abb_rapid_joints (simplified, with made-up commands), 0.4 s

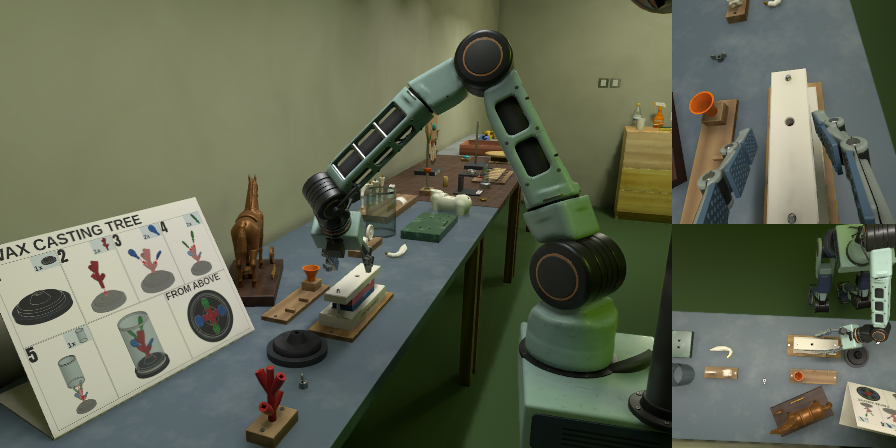R joints 38 27 38 116 107 -66 130, 462 -250 133, 2 -71 -71, -100 -4 1, 65. Torso joints 274. Base. Camera 152 875 554, 28 -92 -27, -96 -29 -1
MoveAbsJ [38.4,27.1,37.8,115.5,107.5,-66.1,130.0], v10, fine, tool0;
g_MoveTo 64.5;
Set_torso [273.9];
Set_base [0.0,0.0,0.0];

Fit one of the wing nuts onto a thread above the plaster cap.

MoveAbsJ [44.0,18.7,41.2,124.7,105.1,-50.9,120.4], v100, fine, tool0;
